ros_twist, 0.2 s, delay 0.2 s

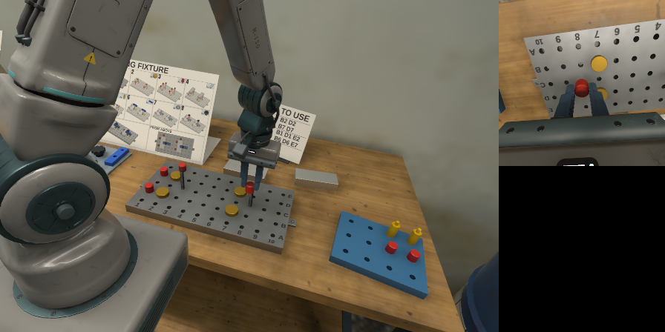R 386 -191 127, 1 -1 -100, 4 100 -1, 22. Base. Camera -131 -283 552, 80 15 -58, 25 -96 9

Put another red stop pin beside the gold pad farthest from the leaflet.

twist: {linear: {x: -0.020, y: 0.105, z: -0.095}, angular: {x: -0.01, y: -0.01, z: 0.05}}
gripper: {position: 0.012}
cmd_vel: {linear: {x: 0.000, y: 0.000}, angular: {z: 0.00}}
